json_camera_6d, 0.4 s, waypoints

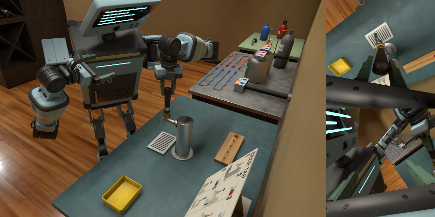R -243 -171 870, 61 -35 71, 69 67 -27, 110. L 20 -73 965, -2 84 54, 97 -10 20, 35. Base. Camera 1533, 2 -84 -54
{"right": {"position": [-0.243, -0.171, 0.870], "rotation": [0.378, -0.654, -0.655, 0.694, 0.669, -0.268], "gripper": 0.110}, "left": {"position": [0.020, -0.073, 0.965], "rotation": [-0.224, -0.532, 0.816, 0.974, -0.101, 0.201], "gripper": 0.035}, "base": [0.000, 0.000, 0.000]}

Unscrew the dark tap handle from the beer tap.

{"right": {"position": [-0.243, -0.171, 0.870], "rotation": [0.378, -0.654, -0.655, 0.694, 0.668, -0.267], "gripper": 0.110}, "left": {"position": [0.020, -0.073, 0.965], "rotation": [-0.171, -0.537, 0.826, 0.985, -0.073, 0.157], "gripper": 0.017}, "base": [0.000, 0.000, 0.001]}
